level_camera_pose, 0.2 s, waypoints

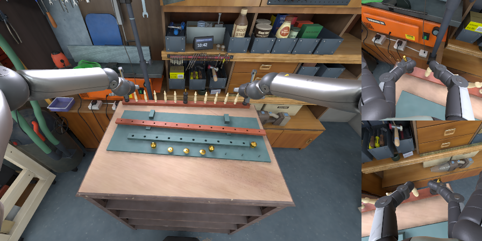R 343 522 687, 17 61 77, 98 -1 -20, 25, tips 0 -24 146, 23 102 130, 0 19 147, -23 102 129. L -287 523 713, -17 60 78, 98 1 20, 25, tips 0 24 146, 23 -103 129, 0 -19 147, -23 -102 129. Base. Head 3 48. Camera 647, 0 74 67, 100 0 0
R586631422517561577598499480025t500500500i500500500m500500500r500500500 L428631428483560578598501520025t500500500i500500500m500500500r500500500 B500500500 E500500

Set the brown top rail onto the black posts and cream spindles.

R586631422517561577598498480023t500503499 L428631428483560578598501520023t500499499
